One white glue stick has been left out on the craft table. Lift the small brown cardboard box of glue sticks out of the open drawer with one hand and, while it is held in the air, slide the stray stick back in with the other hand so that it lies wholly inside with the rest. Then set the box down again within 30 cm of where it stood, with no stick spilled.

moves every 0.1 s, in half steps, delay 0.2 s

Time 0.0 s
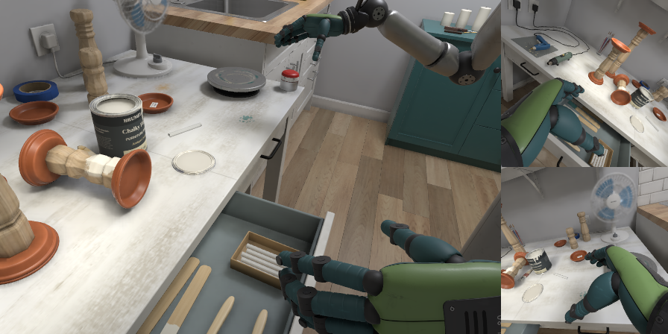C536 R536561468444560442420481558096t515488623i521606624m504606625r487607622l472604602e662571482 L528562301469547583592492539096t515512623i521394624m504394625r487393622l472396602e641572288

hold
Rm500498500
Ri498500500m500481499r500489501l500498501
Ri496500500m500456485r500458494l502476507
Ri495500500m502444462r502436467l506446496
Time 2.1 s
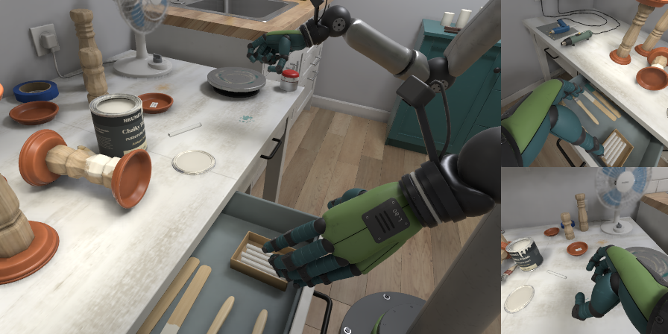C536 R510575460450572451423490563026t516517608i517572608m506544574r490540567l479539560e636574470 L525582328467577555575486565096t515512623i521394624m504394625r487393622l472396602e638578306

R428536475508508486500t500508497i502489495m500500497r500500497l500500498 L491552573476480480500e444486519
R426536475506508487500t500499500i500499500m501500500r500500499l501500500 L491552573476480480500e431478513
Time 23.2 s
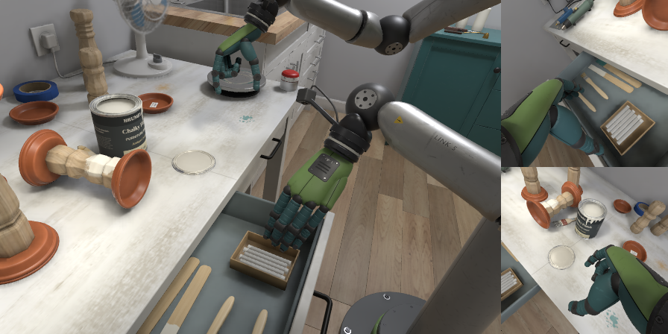C536 R499575430517592465401517498049t515503624i515591625m506544574r490540566l478539559e595550468 L527602353491599509565499576096t515512623i521394624m504394625r488393621l472396603e605562304

hold
hold
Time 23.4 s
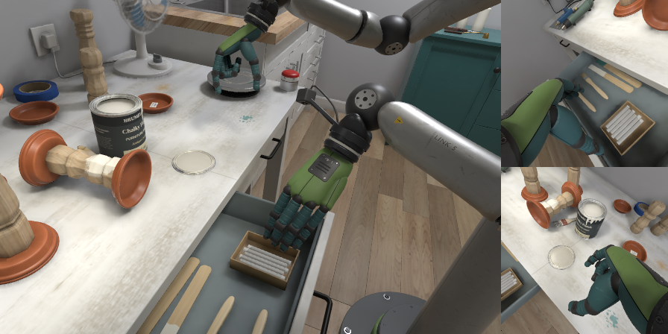C536 R499575430517592465401517498049t515503624i515591625m506544574r490540566l478539559e595550468 L527602353491599509565499576096t515512623i521394624m504394625r488393621l472396603e605562304

hold
hold
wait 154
done
